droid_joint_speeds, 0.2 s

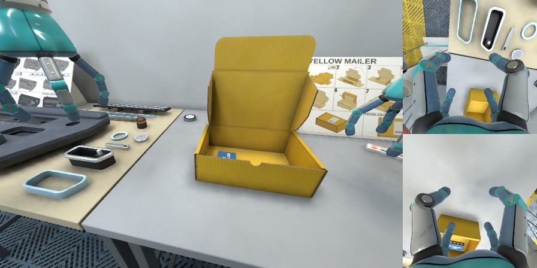R joints 58 80 -60 113 -93 83 87, 410 -373 942, 1 -2 -100, -76 64 -2, 91, tips 0 -52 123, 52 0 123, 0 52 123, -52 0 124. L joints 68 61 -54 117 -90 99 114, 405 233 1009, 1 -1 -100, 70 71 0, 91, tips 0 52 123, 52 0 123, 0 -52 123, -52 0 123. Torso joints 464. Base. Head 0 29. Camera 168 0 1084, 88 0 -48, 0 -100 0

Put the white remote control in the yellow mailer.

[-0.09, 0.05, 0.08, -0.96, 0.09, -0.06, -1.91, 0.27, 0.000, 0.000, 0.000, 0.000, 0.000, 0.000, 0.000, 0.000, 0.000, 0.000, 0.000, 0.000, -0.01, 0.00, 0.00, 0.00, -0.01, -0.01, -0.01, 0.28, 0.000, 0.000, 0.000, 0.000, 0.000, 0.000, 0.000, 0.000, 0.000, 0.000, 0.000, 0.000, 0.003, 0.000, 0.000, 0.00, 0.00, 0.00]
